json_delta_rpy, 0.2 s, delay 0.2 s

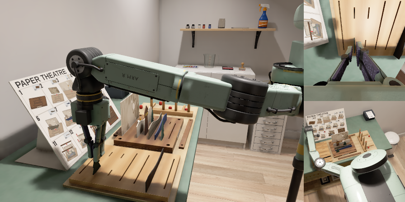R 767 308 903, -1 0 -100, -100 0 1, 10. Base. Camera 466 799 1229, 26 -92 -31, -96 -27 0

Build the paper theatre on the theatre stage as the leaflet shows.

{"arm": {"position": {"x": -0.1, "y": 0.1, "z": -3.0}}}
